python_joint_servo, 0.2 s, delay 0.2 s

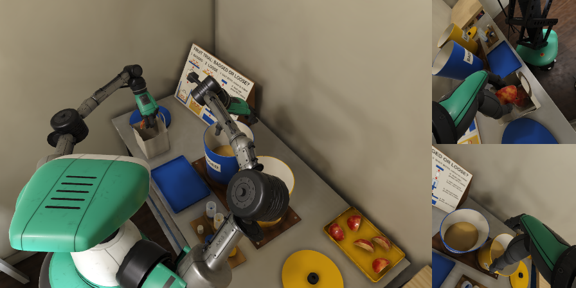R joints 147 17 -117 87 101 -81 81, 542 -41 1175, -1 -1 -100, 93 -36 0, 96, tips 15 -12 123, 21 106 124, 4 106 125, -13 107 122, -28 104 102. L joints 91 50 -76 51 108 -103 -106, 545 390 941, 5 15 -99, 35 92 16, 30, tips 15 -23 124, 24 -69 126, 7 -68 125, -10 -43 56, -22 -42 51. Torso joints 236. Base. Camera -71 -400 1898, 54 37 -76, 57 -82 0
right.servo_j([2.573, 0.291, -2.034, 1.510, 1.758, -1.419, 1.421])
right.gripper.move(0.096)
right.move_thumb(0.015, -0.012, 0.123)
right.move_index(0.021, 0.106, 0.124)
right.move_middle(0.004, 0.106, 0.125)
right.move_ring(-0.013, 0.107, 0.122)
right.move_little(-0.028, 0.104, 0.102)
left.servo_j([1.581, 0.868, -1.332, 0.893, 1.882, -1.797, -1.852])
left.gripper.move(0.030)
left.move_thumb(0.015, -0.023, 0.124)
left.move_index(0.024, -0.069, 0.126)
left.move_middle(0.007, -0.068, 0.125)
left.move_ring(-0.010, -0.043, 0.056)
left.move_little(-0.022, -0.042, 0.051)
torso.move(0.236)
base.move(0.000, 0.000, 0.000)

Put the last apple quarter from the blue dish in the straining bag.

right.servo_j([2.576, 0.292, -2.032, 1.510, 1.759, -1.421, 1.420])
left.servo_j([1.461, 0.863, -1.375, 0.877, 1.884, -1.656, -1.938])
left.gripper.move(0.016)
left.move_thumb(0.017, -0.042, 0.120)
left.move_index(0.023, -0.059, 0.124)
left.move_middle(0.006, -0.059, 0.122)
left.move_little(-0.021, -0.041, 0.051)
